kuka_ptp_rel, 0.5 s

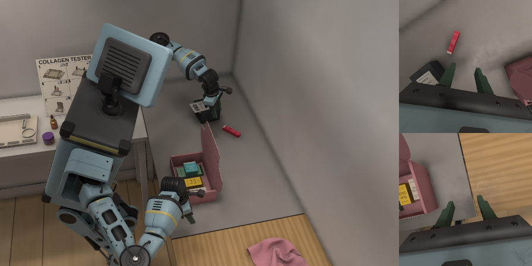R joints 90 57 -73 137 -117 88 62, 405 -208 122, 33 8 -94, 26 -97 1, 53. L joints 141 62 -121 111 -91 73 24, 502 350 187, 26 3 -97, -38 -92 -13, 44. Torso joints 451. Base. Camera 411 -1135 1464, 1 72 -69, 100 4 5

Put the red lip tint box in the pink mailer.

R: PTP_REL {A1 0.13, A2 0.00, A3 0.10, A4 0.11, A5 0.10, A6 0.12, A7 0.07}
L: PTP_REL {A1 -12.80, A2 0.22, A3 -1.20, A4 -19.06, A5 9.41, A6 -17.12, A7 -27.62}
